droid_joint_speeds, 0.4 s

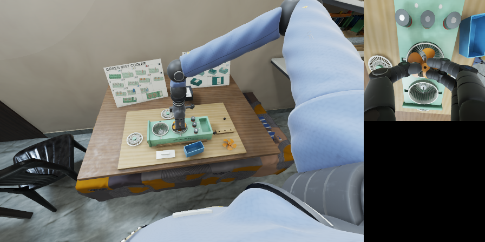R joints 103 36 -122 119 -64 -4 0, 645 -173 920, 3 -1 -100, -98 18 -3, 9, tips 0 -17 158, 15 14 160, -15 14 161. Torso joints 775. Base. Head -18 50. Camera 131 -29 1587, 61 -19 -77, -30 -95 0

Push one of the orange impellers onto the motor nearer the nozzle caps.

[-0.03, -0.01, -0.04, -0.02, 0.04, -0.04, -0.02, 1.00, 0.000, 0.000, 0.000, 0.000, 0.000, 0.000, 0.000, 0.000, 0.000, 0.006, 0.000, 0.000, 0.000, 0.00, 0.00]
